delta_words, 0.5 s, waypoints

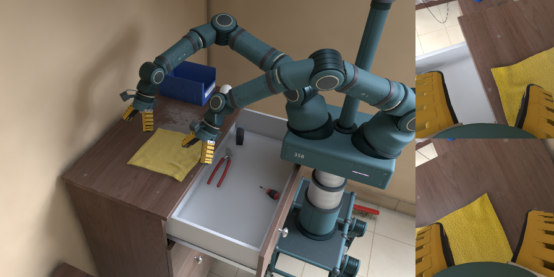R -260 844 1067, -32 87 -37, -75 0 66, 77. L -48 867 935, -47 81 -35, -60 0 80, 77. Camera 1173, 0 65 76, 100 0 0

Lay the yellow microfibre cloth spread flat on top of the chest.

R right 20 up 82 away 40 tipnear 3 cw 2 tipleft 3 open 10 L right 54 up 58 near 24 cw 3 tipright 1 open 10
